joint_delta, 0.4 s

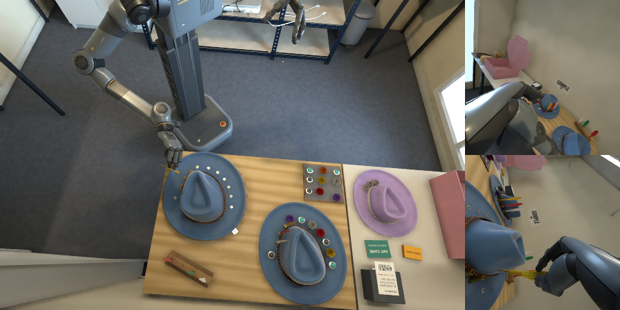R joints -18 59 -18 108 -51 -44 70, 527 -445 1034, 51 -64 -57, 84 22 50, 0, tips 17 34 123, 24 55 124, 6 44 69, -13 41 61. L joints 40 73 -6 124 -102 62 -87, 499 76 1391, 20 -83 -52, -96 -27 5, 96, tips 17 13 122, 29 -106 123, 6 -107 125, -18 -107 121. Torso joints 800. Base. Camera 927 -502 1963, -28 27 -92, 63 77 4

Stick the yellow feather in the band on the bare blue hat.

R486559456540449519437500t500502500i499498499m500500501r500500500 L500500500500500500500500 B500500500
